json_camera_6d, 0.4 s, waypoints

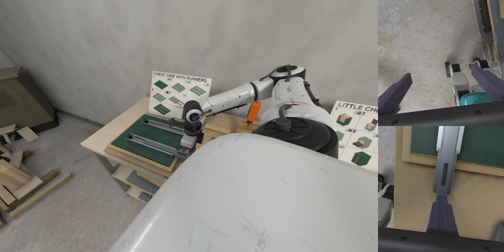R 14 145 605, 0 75 66, 38 -61 70, 0. L -348 257 28, 0 75 66, 53 -56 64, 128. Base. Head -58 41. Camera 1358, 0 -75 -66
{"right": {"position": [0.014, 0.145, 0.605], "rotation": [-0.924, -0.249, 0.291, 0.383, -0.608, 0.695], "gripper": 0.000}, "left": {"position": [-0.348, 0.257, 0.028], "rotation": [-0.848, -0.350, 0.398, 0.530, -0.559, 0.637], "gripper": 0.128}, "base": [0.000, 0.000, 0.000], "head": [-1.010, 0.720]}

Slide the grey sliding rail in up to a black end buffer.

{"right": {"position": [-0.045, 0.128, 0.623], "rotation": [-0.924, -0.254, 0.287, 0.383, -0.608, 0.695], "gripper": 0.000}, "left": {"position": [-0.348, 0.258, 0.027], "rotation": [-0.848, -0.350, 0.399, 0.530, -0.559, 0.637], "gripper": 0.128}, "base": [0.000, 0.000, 0.000], "head": [-1.003, 0.720]}
